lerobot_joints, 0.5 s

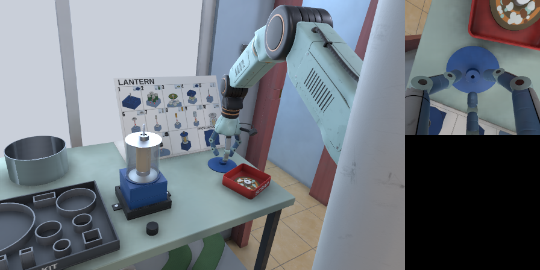R joints 14 52 71 1 52 -107, 598 -152 45, 0 -1 -100, -5 100 -1, 40, tips 0 -28 146, 24 14 147, -25 14 147. Torso joints 309. Camera -107 358 503, 79 -46 -41, -46 -88 10
{"j1.pos": 13.9, "j2.pos": 51.8, "j3.pos": 71.3, "j4.pos": 1.1, "j5.pos": 51.8, "j6.pos": -107.4, "grip.pos": 28, "thumb_x.pos": 0.0, "thumb_y.pos": -27.8, "thumb_z.pos": 146.5, "index_x.pos": 24.1, "index_y.pos": 13.6, "index_z.pos": 146.6, "middle_x.pos": -24.5, "middle_y.pos": 14.2, "middle_z.pos": 146.8, "t1.pos": 308.9}

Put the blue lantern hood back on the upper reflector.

{"j1.pos": 14.0, "j2.pos": 53.6, "j3.pos": 70.9, "j4.pos": 2.0, "j5.pos": 50.6, "j6.pos": -108.1, "grip.pos": 21, "thumb_x.pos": 0.0, "thumb_y.pos": -22.8, "thumb_z.pos": 146.5, "index_x.pos": 20.1, "index_y.pos": 11.6, "index_z.pos": 146.6, "middle_x.pos": -19.5, "middle_y.pos": 11.2, "middle_z.pos": 146.8, "t1.pos": 308.9}
